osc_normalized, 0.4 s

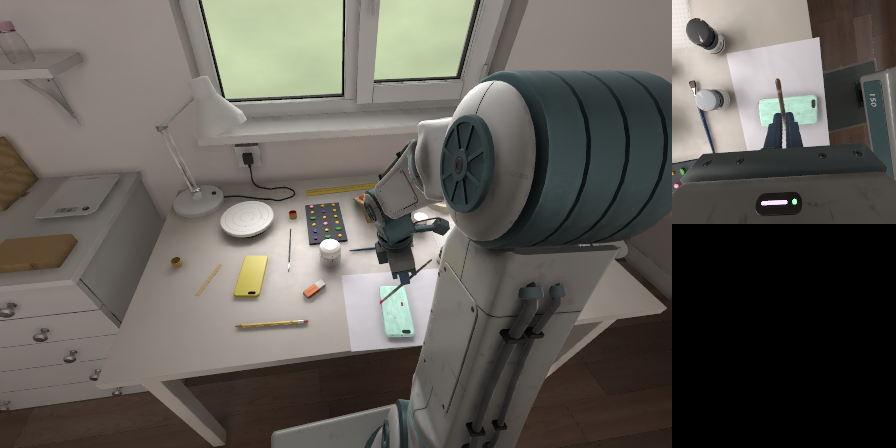R 385 -99 878, -5 -27 -96, -98 17 0, 5. Base. Head -11 42. Camera 5 134 1421, 72 -14 -67, -20 -98 0

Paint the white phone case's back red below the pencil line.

[-0.003, 0.001, -0.044, 0.000, 0.000, 0.000, 0.99, 0.000, 0.000, 0.000, 0.000, 0.000]
